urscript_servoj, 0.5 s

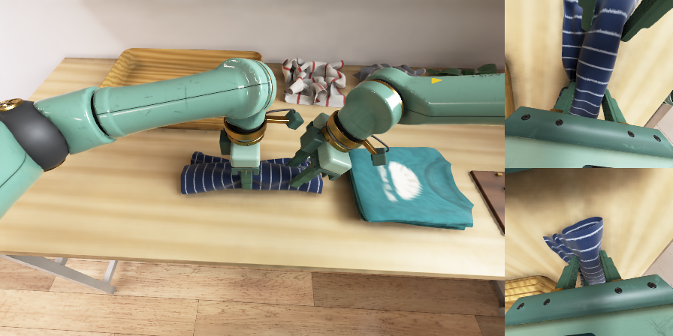R joints 107 38 -111 108 -95 54 -42, 488 -71 818, 0 46 -89, -100 -2 -1, 39. L joints 86 17 -81 97 113 -118 30, 485 29 812, -1 0 -100, -100 -4 1, 46. Torso joints 215. Base. Head 3 54. Camera 194 4 1238, 58 3 -81, 5 -100 0
servoj([1.8717, 0.6608, -1.9378, 1.8840, -1.6569, 0.9407, -0.7397]) # right
rq_move(164) # right
servoj([1.4932, 0.2951, -1.4109, 1.6943, 1.9707, -2.0528, 0.5207]) # left
rq_move(148) # left
set_torso([0.215])
set_base([0.000, 0.000, 0.0000])
set_head([0.0504, 0.9499])

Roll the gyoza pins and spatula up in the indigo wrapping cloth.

servoj([1.8738, 0.6591, -1.9386, 1.8841, -1.6591, 0.9444, -0.7375]) # right
rq_move(185) # right
servoj([1.4991, 0.2949, -1.4105, 1.6937, 1.9770, -2.0554, 0.5209]) # left
rq_move(159) # left
